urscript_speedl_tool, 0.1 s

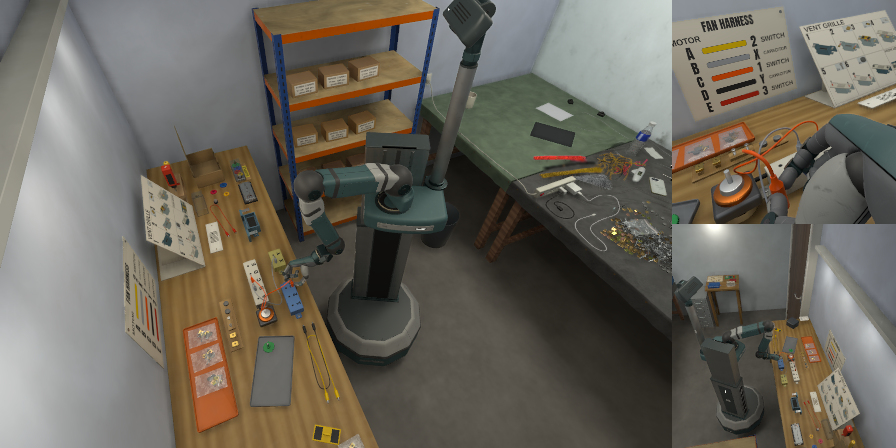R -181 1195 743, -33 60 -73, -92 -5 38, 3, tips 18 33 107, 19 55 109, 7 46 62. Base. Camera 1311, 0 75 67, 100 0 0

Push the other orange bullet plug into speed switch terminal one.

speedl(in_tool([-0.086, -0.014, 0.058, -0.01, 0.00, 0.03]), a=5)
rq_move(255)
set_thumb([0.000, 0.000, 0.000])
set_index([0.000, 0.000, 0.000])
set_middle([0.000, 0.000, 0.000])
set_base([0.000, 0.000, 0.00])
